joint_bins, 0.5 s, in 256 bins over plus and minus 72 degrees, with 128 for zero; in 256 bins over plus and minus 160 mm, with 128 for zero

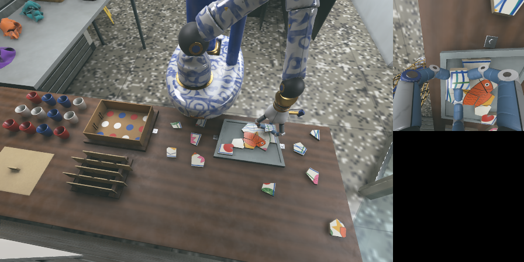R joints -107 48 -42 124 65 33 39, 183 351 41, 0 1 -100, 91 -41 0, 35, tips 0 -25 133, 23 13 132, -21 12 131. Torso joints 588. Base. Camera 684 108 753, -52 -8 -85, -15 99 0

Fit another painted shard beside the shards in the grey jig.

126 130 129 126 128 128 131 36 128 128 128 128 128 128 128 128 128 128 128 128 128
